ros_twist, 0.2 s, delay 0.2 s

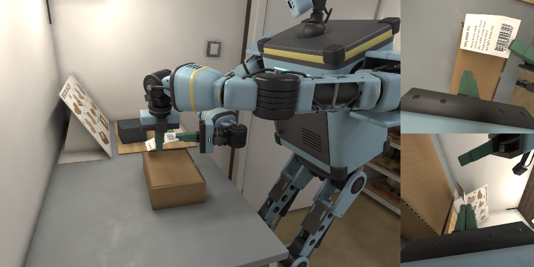R 481 -141 936, 93 -35 -6, 6 0 100, 0. L 573 -68 947, -2 -17 -99, -99 11 0, 0. Base. Camera 770 657 1301, -39 -84 -38, -91 40 5

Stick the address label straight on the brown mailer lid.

right_twist: {linear: {x: -0.013, y: 0.153, z: -0.038}, angular: {x: -0.01, y: -0.05, z: -0.01}}
right_gripper: {position: 0.000}
left_twist: {linear: {x: 0.000, y: 0.000, z: 0.000}, angular: {x: 0.00, y: 0.00, z: 0.00}}
left_gripper: {position: 0.000}
cmd_vel: {linear: {x: 0.000, y: 0.000}, angular: {z: 0.00}}
